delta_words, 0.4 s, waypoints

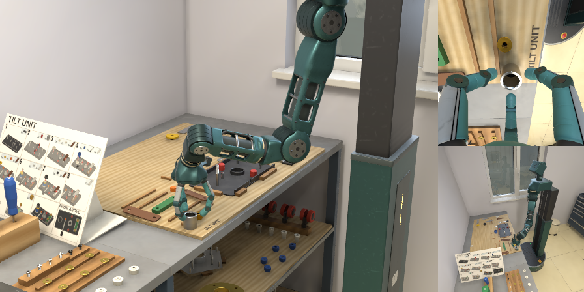R -80 787 1729, 0 100 0, 46 -1 -89, 53, tips 0 -35 153, 30 17 153, -30 17 153. Base. Camera 1629, 0 33 95, 100 0 0

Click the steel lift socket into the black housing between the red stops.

R down 19 tipaway 0 open 1i500500500m500500500 B500500500
